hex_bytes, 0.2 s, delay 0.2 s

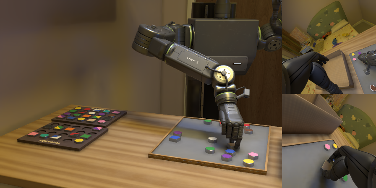R 279 390 1039, 0 100 0, 11 0 -99, 13, tips 12 22 105, 12 59 105, 6 37 56, -8 34 50, -18 34 45. L 424 42 1145, 0 100 0, -5 0 100, 81, tips 13 10 103, 18 -89 104, 3 -90 105, -11 -90 102, -24 -88 86. Base. Camera 415, 0 23 97, 100 -1 0

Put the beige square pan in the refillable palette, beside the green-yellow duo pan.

6CF76F7857FF80086CFFF800800800800800800800800800800800800800800800800800800800800800000800800800800800800800800800800800800800800800800800800
